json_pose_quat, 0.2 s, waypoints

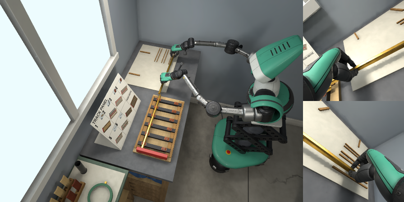R 783 -283 869, 16 -11 -98, 99 4 16, 0, tips 15 39 124, 16 55 125, 6 45 63, -10 43 56, -22 42 51. L 770 31 871, 16 -13 -98, -99 -4 -15, 0, tips 15 -40 123, 16 -57 126, 7 -45 63, -10 -43 56, -22 -42 51. Base. Camera 502 1081 2046, 20 -57 -80, -94 -33 0
{"right": {"position": [0.783, -0.283, 0.869], "rotation": [0.096, 0.691, 0.716, 0.016], "gripper": 0.000, "thumb": [0.015, 0.039, 0.124], "index": [0.016, 0.055, 0.125], "middle": [0.006, 0.045, 0.063], "ring": [-0.010, 0.043, 0.056], "little": [-0.022, 0.042, 0.051]}, "left": {"position": [0.770, 0.031, 0.871], "rotation": [0.009, -0.715, 0.692, -0.100], "gripper": 0.000, "thumb": [0.015, -0.040, 0.123], "index": [0.016, -0.057, 0.126], "middle": [0.007, -0.045, 0.063], "ring": [-0.010, -0.043, 0.056], "little": [-0.022, -0.042, 0.051]}, "base": [0.000, 0.000, 0.000]}

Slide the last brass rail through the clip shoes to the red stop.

{"right": {"position": [0.739, -0.283, 0.871], "rotation": [0.084, 0.688, 0.721, 0.005], "thumb": [0.017, 0.053, 0.119], "index": [0.018, 0.043, 0.120], "little": [-0.021, 0.042, 0.051]}, "left": {"position": [0.724, 0.030, 0.873], "rotation": [0.033, -0.720, 0.691, -0.050], "thumb": [0.016, -0.050, 0.120], "index": [0.019, -0.041, 0.120], "middle": [0.007, -0.044, 0.063], "little": [-0.021, -0.041, 0.051]}, "base": [0.000, 0.000, -0.001]}
